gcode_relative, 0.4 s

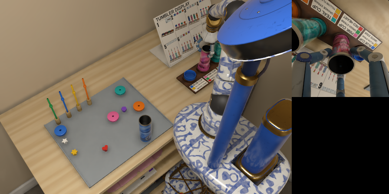R 403 -306 997, 2 0 -100, -5 100 0, 50, tips 0 -31 145, 29 17 146, -30 18 145. Base. Camera -294 674 2084, 48 -38 -79, -64 -77 -2

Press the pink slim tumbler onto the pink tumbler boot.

G91 G1 X-0.6 Y-0.5 Z7.6 A0.0 B0.0 C0.0 S54.6
M100 (thumb) 0.0 -19.1 4.9
M100 (index) 23.7 13.0 8.0
M100 (middle) -23.6 12.9 7.2
